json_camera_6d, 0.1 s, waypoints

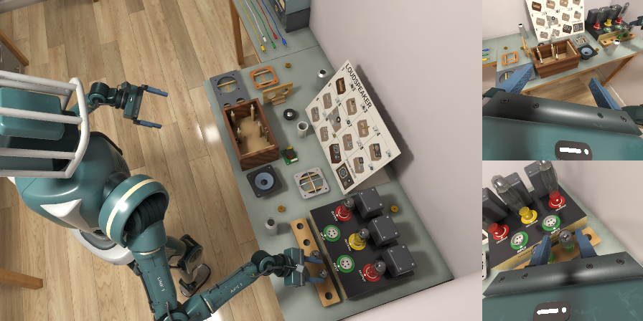R 249 355 1169, 88 24 42, -4 90 -44, 47. L -283 -179 1289, 92 21 34, -14 96 -23, 110. Base. Camera 1351, -9 -44 -89
{"right": {"position": [0.249, 0.355, 1.169], "rotation": [0.481, -0.372, -0.794, -0.039, 0.896, -0.443], "gripper": 0.047}, "left": {"position": [-0.283, -0.179, 1.289], "rotation": [0.374, -0.162, -0.913, -0.140, 0.963, -0.229], "gripper": 0.110}, "base": [0.000, 0.000, 0.000]}

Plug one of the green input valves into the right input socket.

{"right": {"position": [0.209, 0.373, 1.198], "rotation": [0.478, -0.415, -0.774, 0.048, 0.893, -0.448], "gripper": 0.047}, "left": {"position": [-0.282, -0.179, 1.289], "rotation": [0.374, -0.162, -0.913, -0.140, 0.963, -0.228], "gripper": 0.110}, "base": [0.000, 0.000, 0.000]}
